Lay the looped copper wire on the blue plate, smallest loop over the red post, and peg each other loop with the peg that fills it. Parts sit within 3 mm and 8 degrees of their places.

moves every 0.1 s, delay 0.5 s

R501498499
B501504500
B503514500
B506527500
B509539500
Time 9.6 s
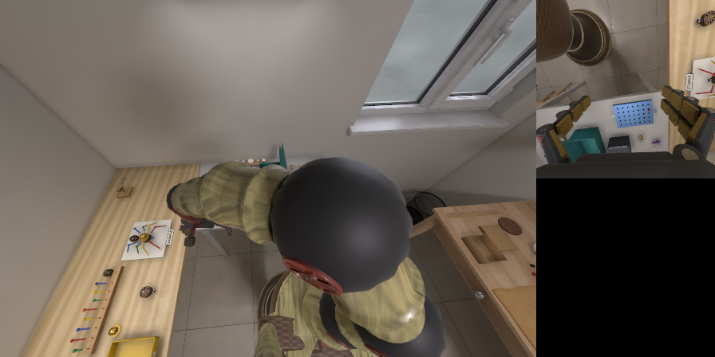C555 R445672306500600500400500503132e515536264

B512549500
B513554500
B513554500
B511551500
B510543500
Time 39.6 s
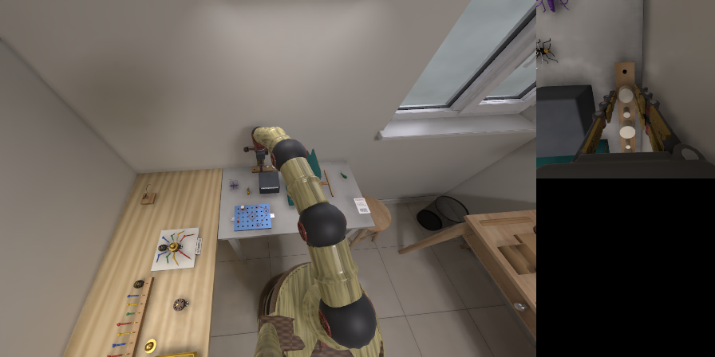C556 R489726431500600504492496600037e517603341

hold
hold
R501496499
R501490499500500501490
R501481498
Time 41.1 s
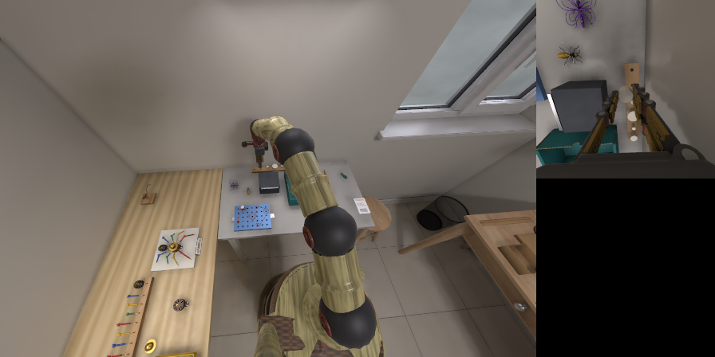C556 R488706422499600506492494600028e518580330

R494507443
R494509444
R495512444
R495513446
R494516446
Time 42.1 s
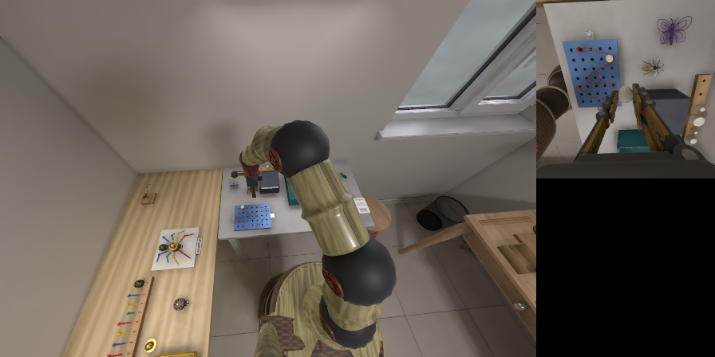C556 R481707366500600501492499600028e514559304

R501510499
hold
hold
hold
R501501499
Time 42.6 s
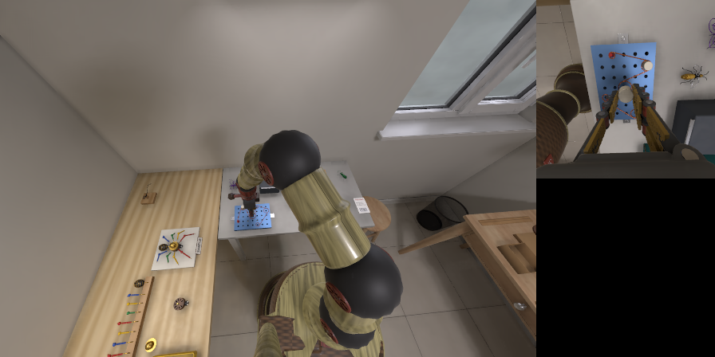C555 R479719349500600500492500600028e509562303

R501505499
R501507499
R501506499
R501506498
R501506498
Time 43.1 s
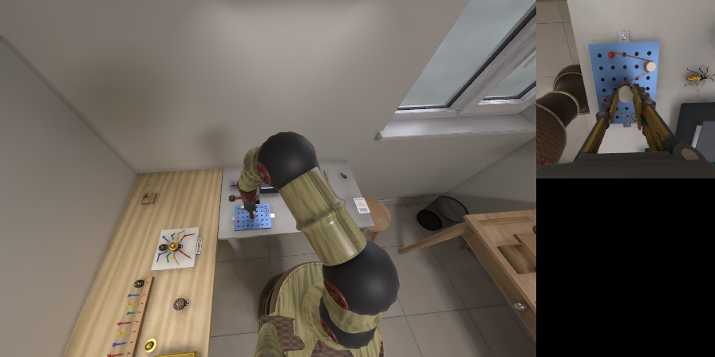C555 R479721349500600500492500600028e509563303

R501503498
hold
hold
R501499498500500500511
hold
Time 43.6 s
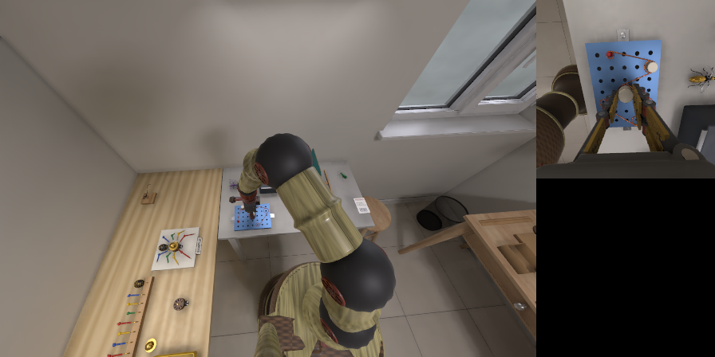C556 R479725349500600500492500600028e508566305

hold
R501499499499500500500
hold
hold
R500493499
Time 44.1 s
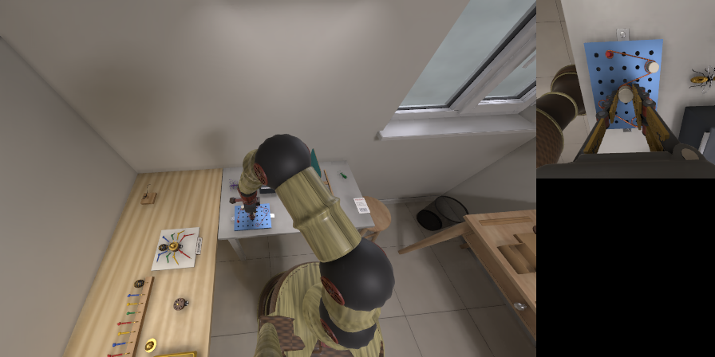C555 R479726349500600501492499600029e508566305

R500485499
R502474502
R506465507500500500497
R511459515
R517458524
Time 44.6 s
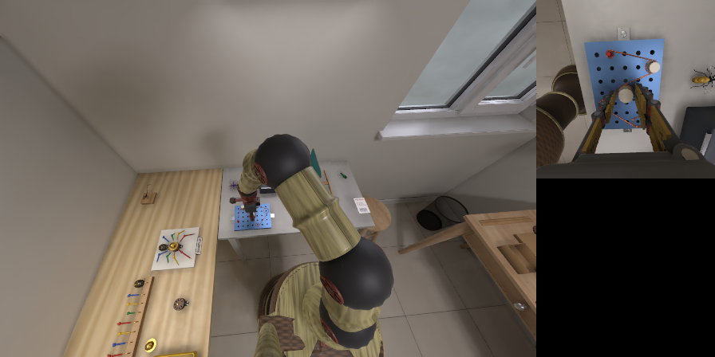C556 R479726349500600500492500600039e508566305

R521461531
R524466537
R526473540
R528478542
R529482543
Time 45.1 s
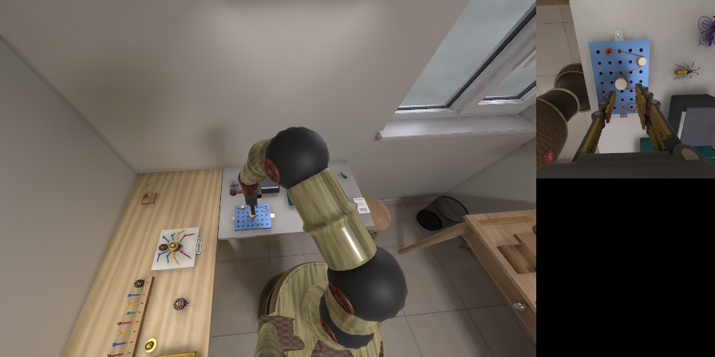C555 R483709355500600500492500600038e515556300

R530485544
R530490544
R530493545
R530497545
R530500545502500500500
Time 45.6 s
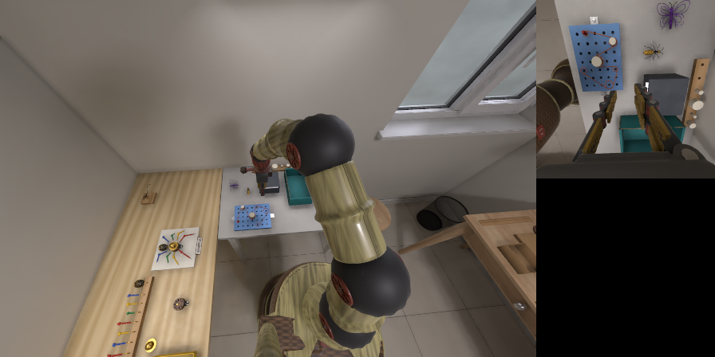C556 R496696376500600499492501600036e524554305

R530504544503500500500
R530508544
R529512543503500500500
R528517543504500500500
R526521539
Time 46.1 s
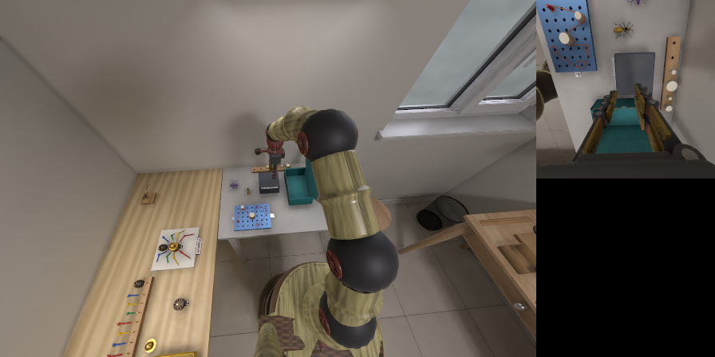C556 R511693399500600499492501600036e531561317

R523524534
R520527529
R516530523
R512528516
R507522511
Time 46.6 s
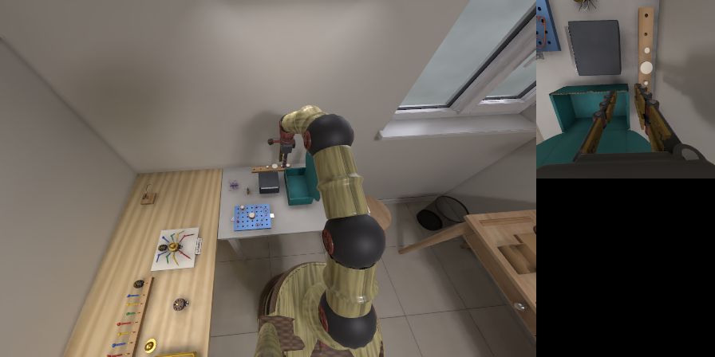C556 R525701422499600503492497600036e537575331

R504513505
R502505501
hold
hold
hold
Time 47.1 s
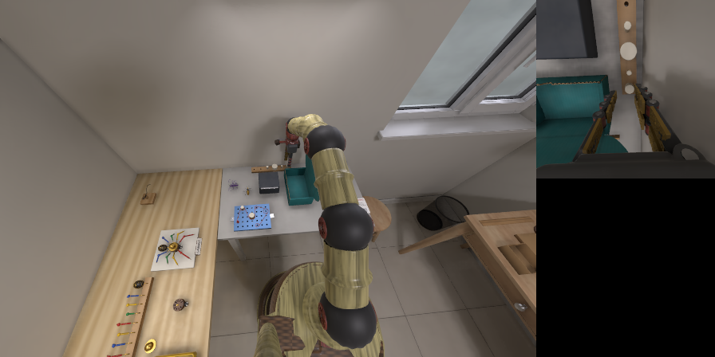C556 R533716433499600503492497600036e540591340

R500504500
R500510501
R501515501
R501515500
R501512500
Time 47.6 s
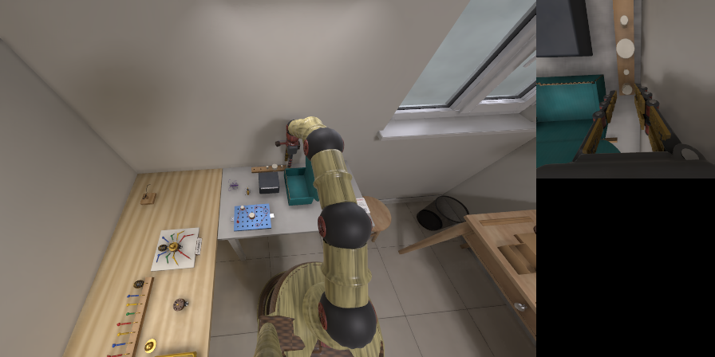C556 R533717434500600504492496600036e540592341

R501509499
R501504499
hold
hold
R500498498500500500479
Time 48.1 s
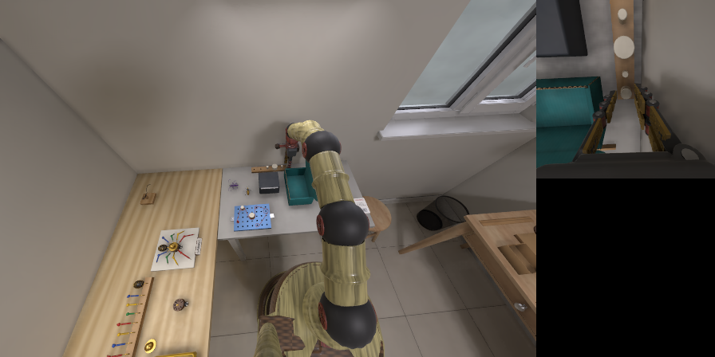C556 R533724435500600504492496600036e540598343

hold
hold
R501498499
hold
hold
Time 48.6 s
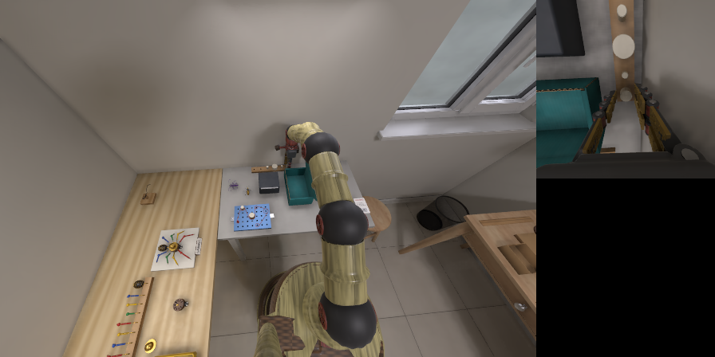C556 R533726435500600504492496600036e540599344

hold
hold
R501494499
R501487498501500500490
R501478497
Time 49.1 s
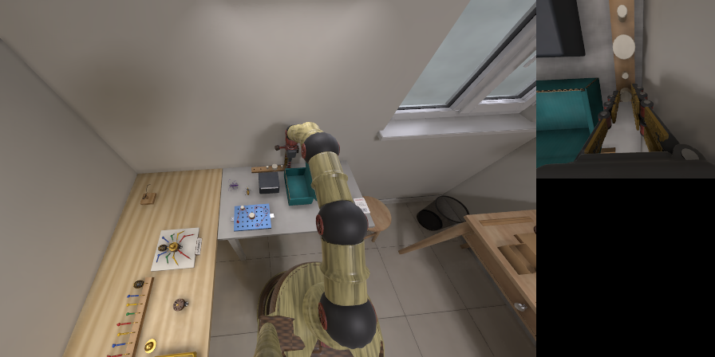C556 R533726435500600504492496600022e540599344

R500469495500500500500
R497462490
R493457482
R488459472
R483466463499500500500
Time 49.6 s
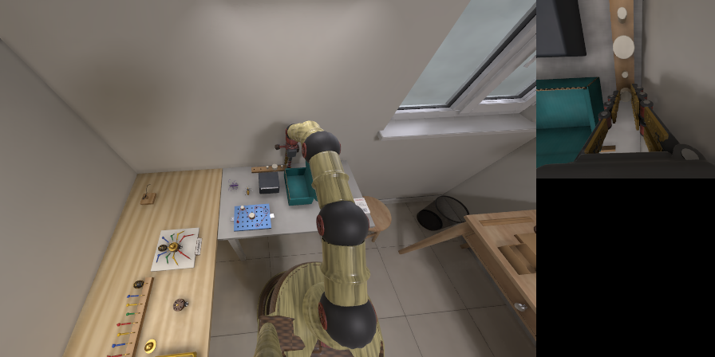C556 R533722434500600505492495600022e540595342

R481477455498500500500
R480485452497500500500
R479492451496500500500
R478497451496500500500
R478500450497500500500
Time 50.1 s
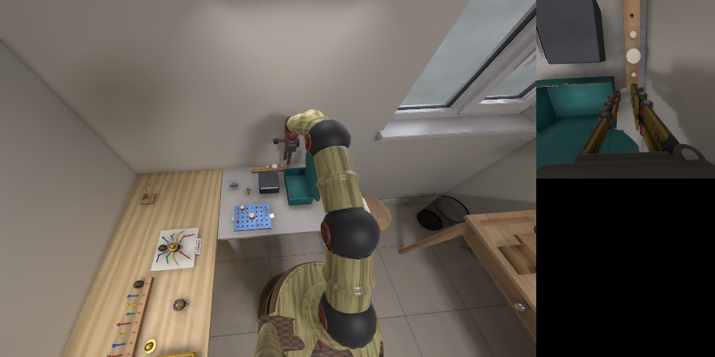C556 R528703424500600505492495600022e538577332

R478502450
R479505450
R479508450
R479510451
R480512451
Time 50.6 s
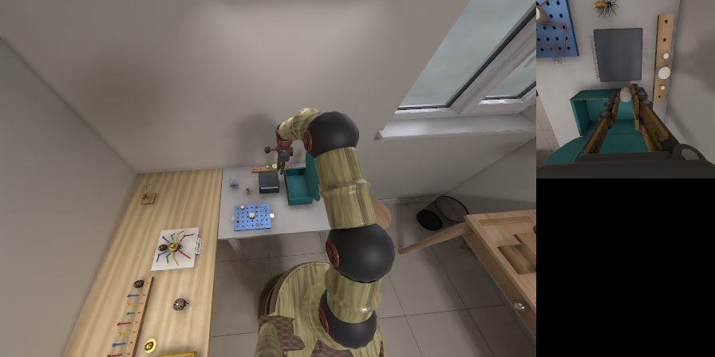C556 R517700399500600501492499600022e532563318

R480515453
R480518454
R483522460
R488526470499500501500
R493527481
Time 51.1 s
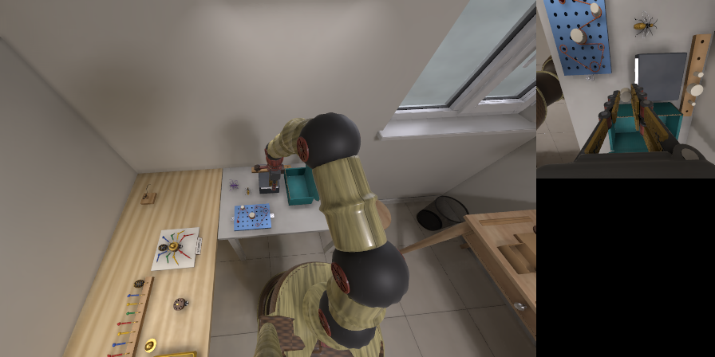C556 R505705375501600501492499600022e527557307

R498523491
R500513498
R501505499
hold
hold
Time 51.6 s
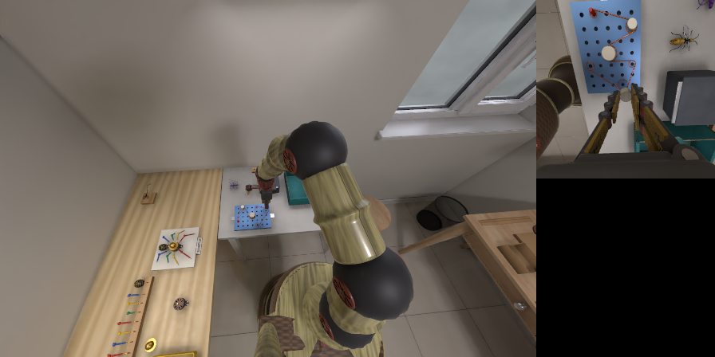C555 R498717357501600500492500600022e520560306

hold
R501501500
R501505500
R502507500
R501507499
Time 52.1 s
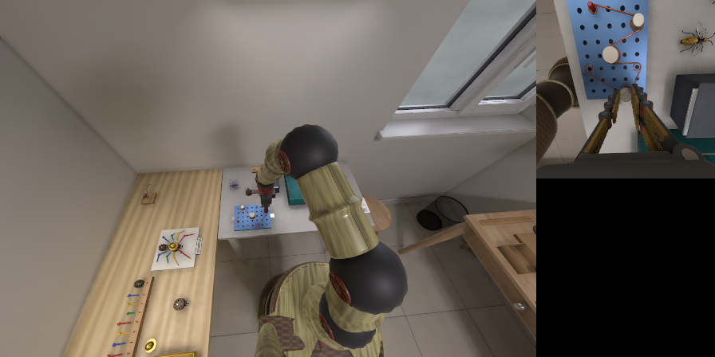C555 R497721357500600500492500600022e519562307

R501506499
R501506499
R501503499
hold
hold
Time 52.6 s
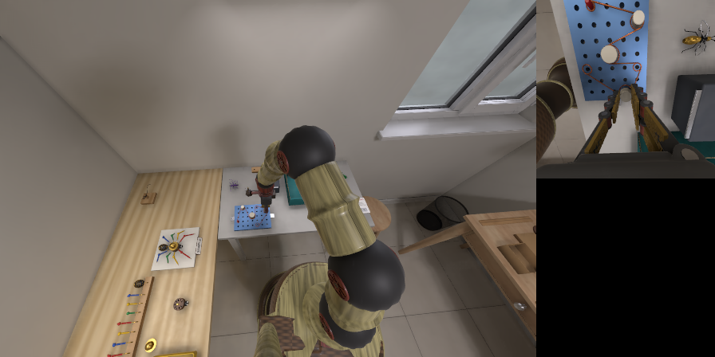C556 R497724357500600500492500600022e519564309

R501500499500500500511
hold
hold
hold
hold
hold
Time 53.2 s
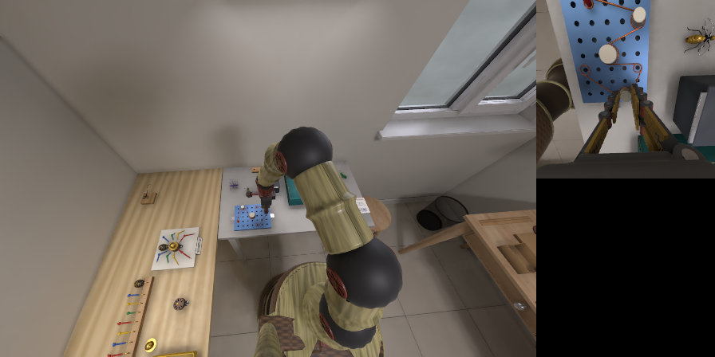C555 R497726357500600500492500600022e518566310

R501492498
R501484499
R502473504500500500493
R505465512
R509463525
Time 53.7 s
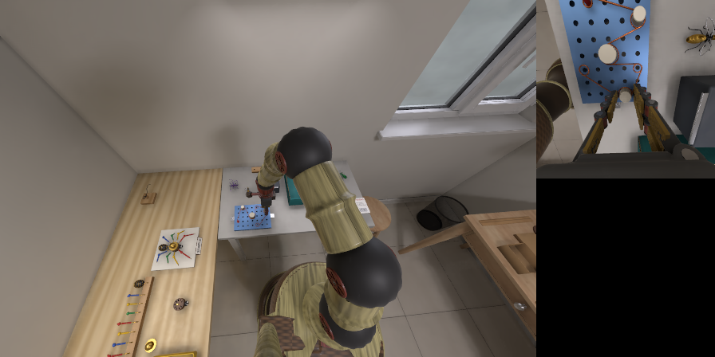C556 R497727357500600500492500600033e518566310

R514467538
R517475547
R518481551
R518484552
R519486551
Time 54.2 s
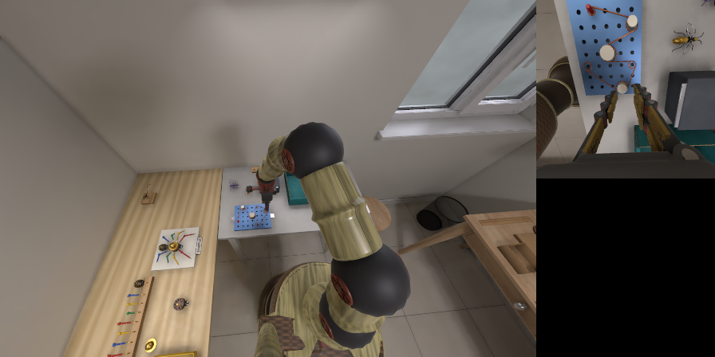C555 R499713362500600500492500600031e522559306

R519490552
R519493552502500500500
R519497553503500500500
R519500553504500500500
R518505552504500500500
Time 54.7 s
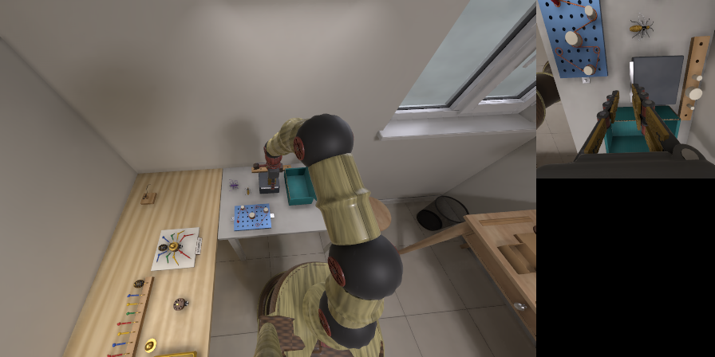C556 R508704388500600499492501600026e528562315

R518510550
R516517544503500500500
R513524536
R509526524
R505523513
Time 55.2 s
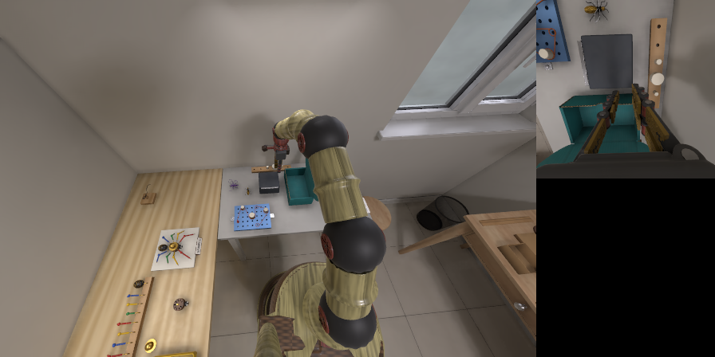C556 R517704416500600502492498600026e533574329

R502514505
R501505501
hold
hold
R501504499
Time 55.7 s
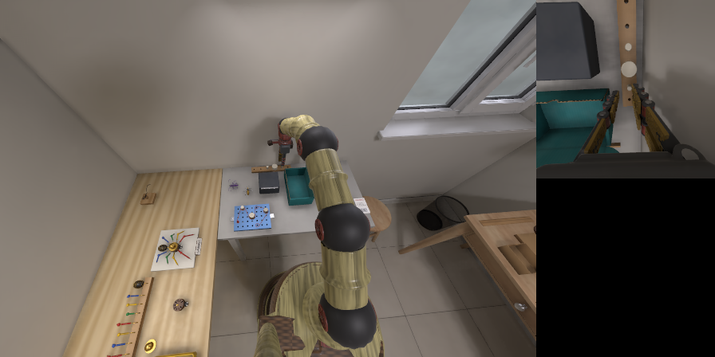C556 R523716432500600503492497600026e535591340

R501511501
R501516501
R500516501
R500513499
R501509498
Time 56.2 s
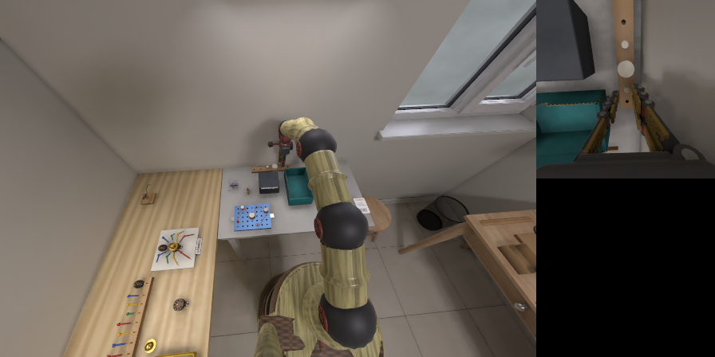C556 R523718433500600505492495600026e535593341

R501504498
hold
hold
R501498499500500500480
hold
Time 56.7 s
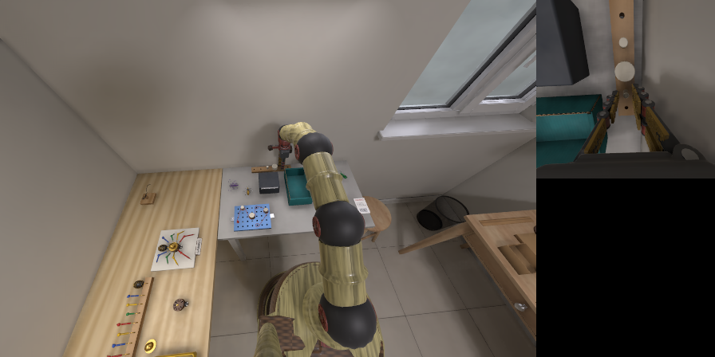C556 R523726434500600504492496600026e535598343

hold
hold
hold
hold
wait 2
R501496499
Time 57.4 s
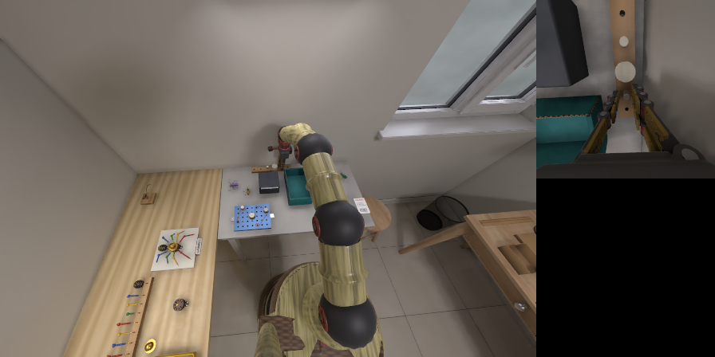C556 R523727434500600504492496600018e535599343

R501490499
R500481498
R499471494
R496464488
R491458480
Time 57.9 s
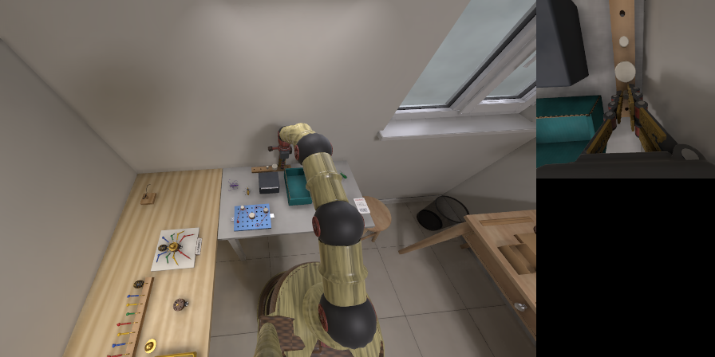C556 R523727434500600504492496600010e535599343

R485458470
R480463461498500500500
R477471456
R475481452497500500500
R474487450496500500500
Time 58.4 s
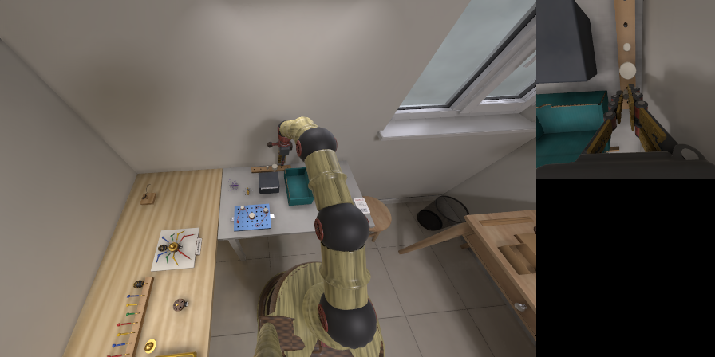C556 R521712429500600505492495600010e534586337

R474493449496500500500
R474497449497500500500
R473502448
R473505449
R474510450
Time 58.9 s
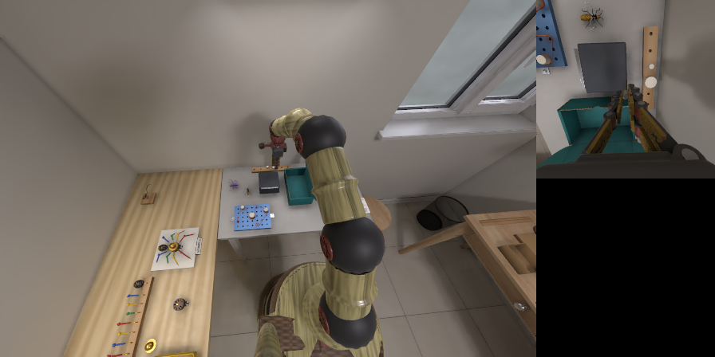C556 R509699408500600503492497600010e529568323

R475514451
R476520452
R478524456
R483530465
R488533476
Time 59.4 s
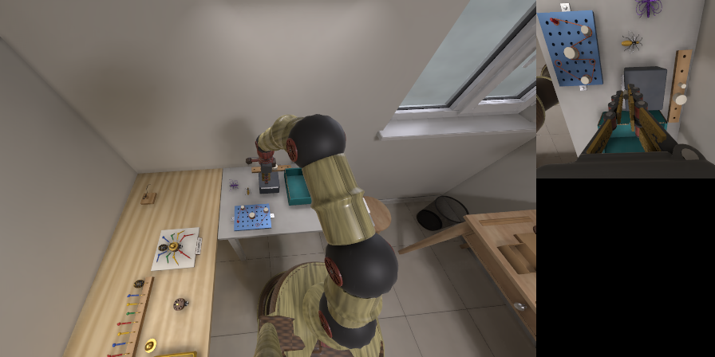C556 R495701383501600501492499600010e522560310

R495529488
R499521496
R501510499
hold
hold
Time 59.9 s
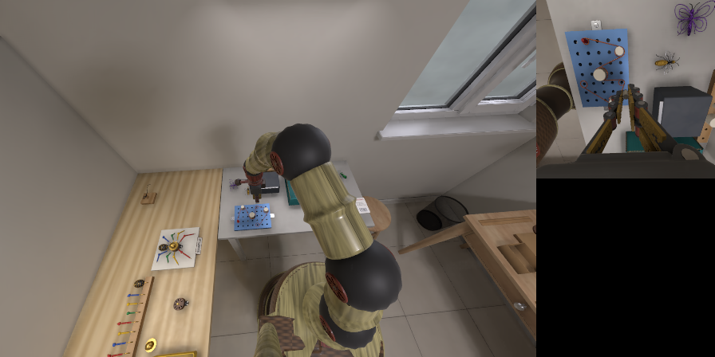C555 R485716363501600500492500600010e514563307

hold
R501502498
R501505499
R501507499
R500506499
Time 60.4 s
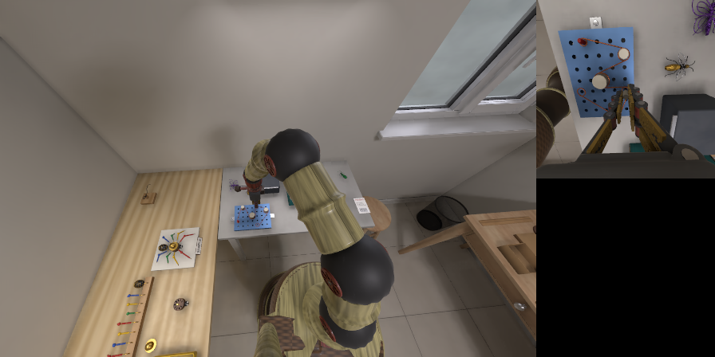C556 R484722362500600500492500600009e513566309

R500506499
R501506498
R501503498
hold
Re495502509
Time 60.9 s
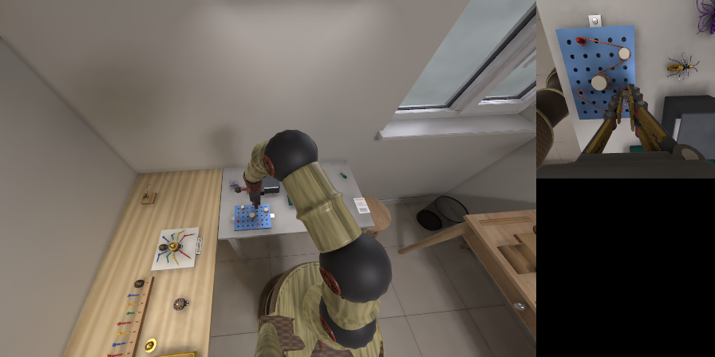C556 R484725362500600500492500600010e512568310

hold
hold
R501499499499500500511
hold
hold
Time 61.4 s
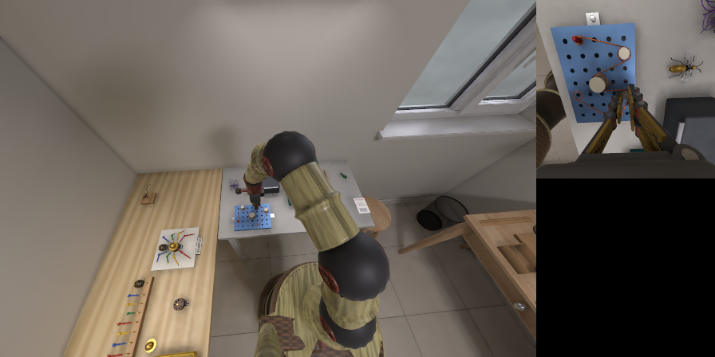C556 R484727362500600501492499600009e511569311

hold
hold
hold
R501496499
R501489499
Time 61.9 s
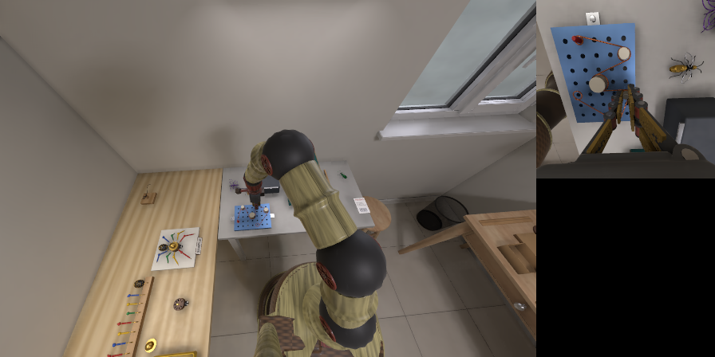C556 R484727362500600500492500600010e511569312

R501481500501500500508
R502471506
R503465512500500500500
R506463525
R509466536
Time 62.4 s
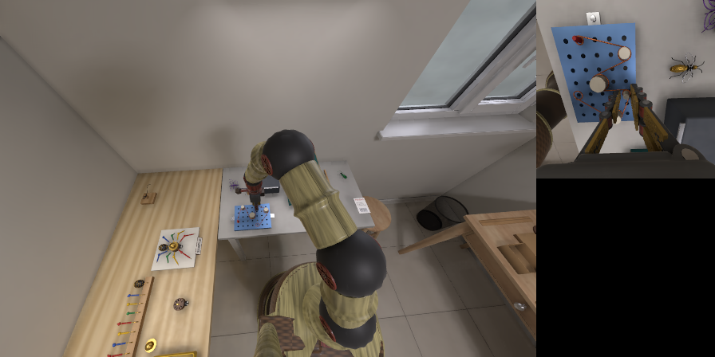C556 R484726362500600499492501600021e511568311

R511472544
R512477547
R512483548
R512487549
R513492550501500500500
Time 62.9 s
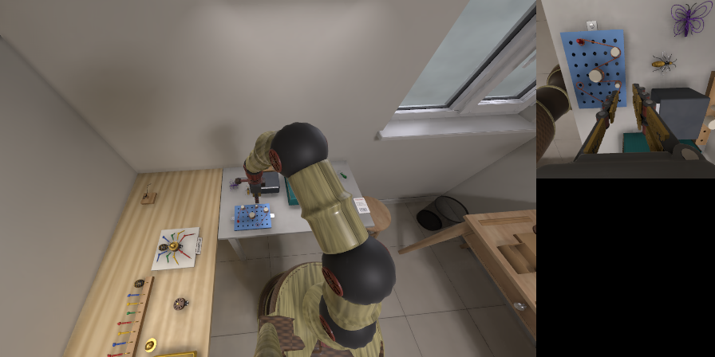C555 R486709372500600500492500600029e516561310

R513495551503500500500
R513501551503500500500
R512505550504499500500
R512511548
R511517544503500501500
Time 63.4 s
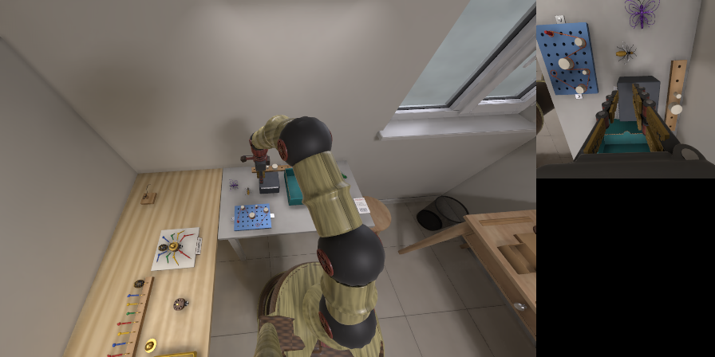C556 R492702397500600499492501600029e520567320

R510523535
R507526526
R504523515
R502517507
R501508502
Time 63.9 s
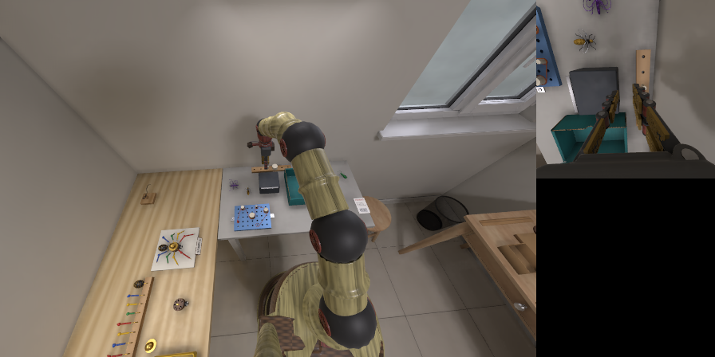C556 R498707423500600503492497600029e523583333

R501502499
hold
hold
R501504500
R500510501
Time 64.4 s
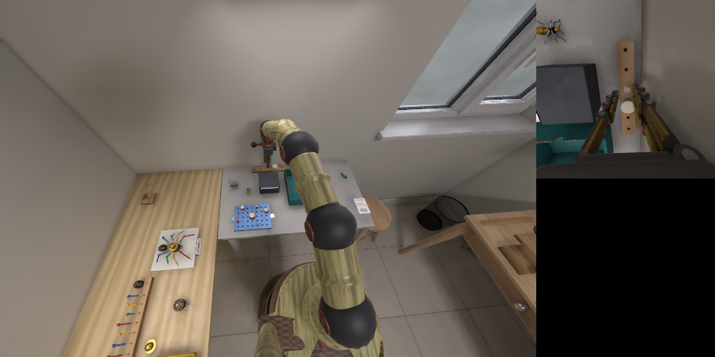C556 R500717431499600504492496600029e523594340

R500515500
R500515500
R501512500
R501509499
hold
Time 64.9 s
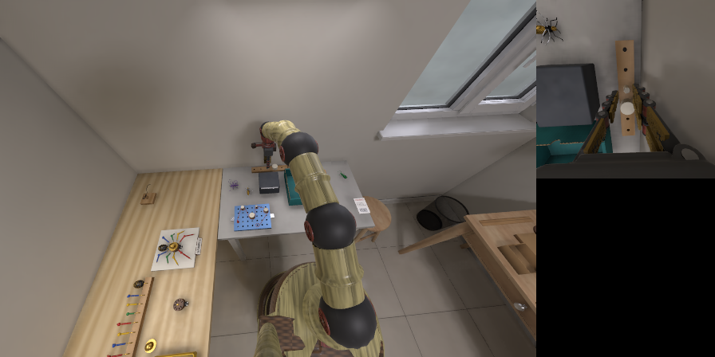C556 R500720432499600504492496600029e523596341

hold
hold
R501498499500500500479
hold
hold
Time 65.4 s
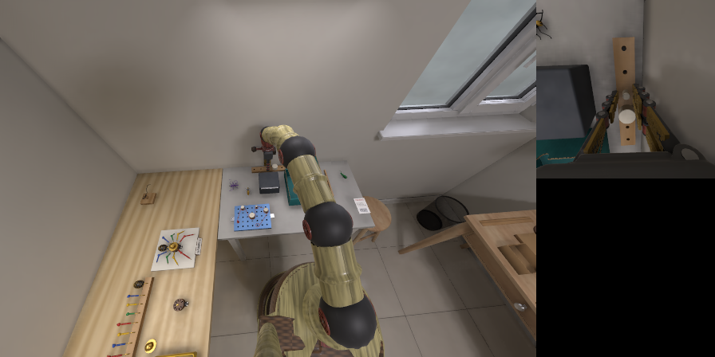C556 R500726432499600504492496600029e522601342

hold
R501498498
hold
hold
hold
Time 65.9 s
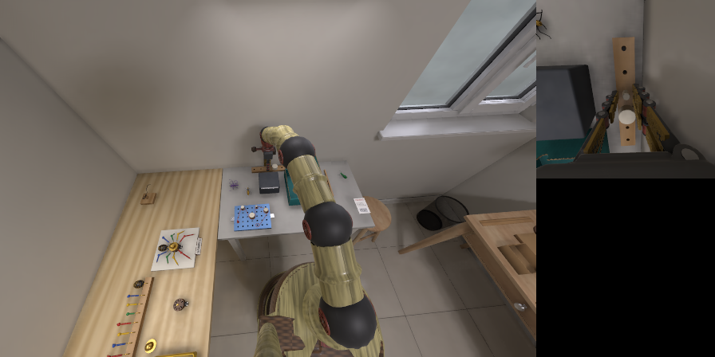C556 R500726432500600504492496600028e522601342

R501497499
R501490499
R501481498
R501469495
R500462491
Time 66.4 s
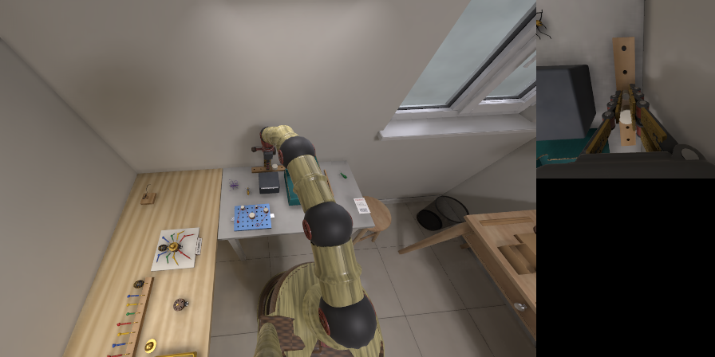C556 R500726432500600504492496600013e522601342

R498456481
R496456470
R495464458499500499500
R494474449497500499500
R493485444496500500500
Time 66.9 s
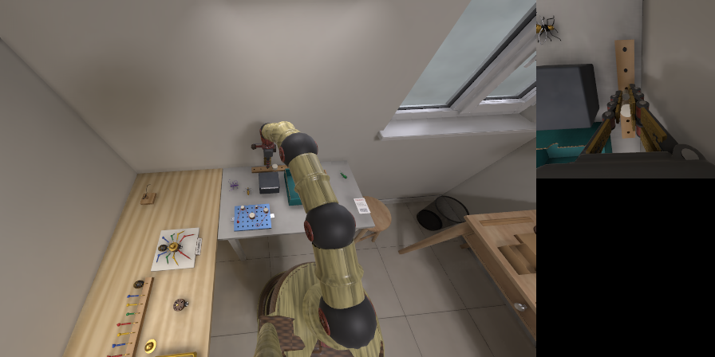C556 R500716430499600505492495600013e523592338

R493491443496500500500
R493497442
R493500442497500500500
R493503442
R493506442
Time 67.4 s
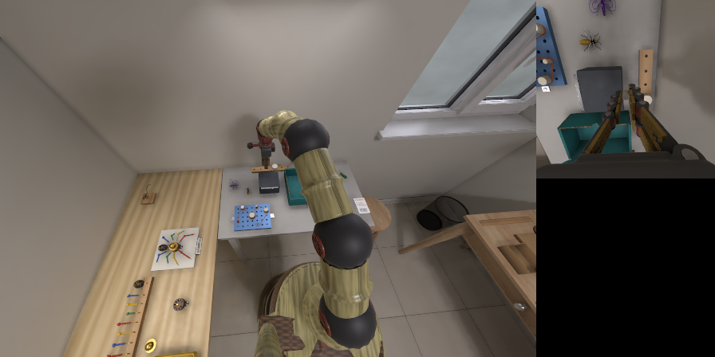C556 R497700410500600503492497600013e523571324

R493508442
R493510443
R493511444
R493513445
R494516445
